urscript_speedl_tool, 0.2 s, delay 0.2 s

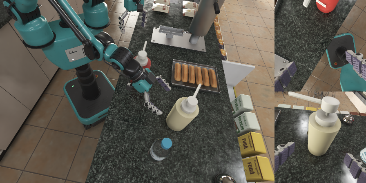R 159 530 301, 73 61 -31, -39 0 -92, 116. L 15 471 701, 3 100 -4, -85 0 -53, 116. Camera 669, 6 84 54, 100 -8 0

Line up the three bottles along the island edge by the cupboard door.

speedl(in_tool([0.050, 0.000, 0.133, 0.00, 0.00, 0.00]), a=5) # right
rq_move(0) # right
speedl(in_tool([0.001, -0.001, 0.001, 0.00, 0.00, 0.00]), a=5) # left
rq_move(0) # left
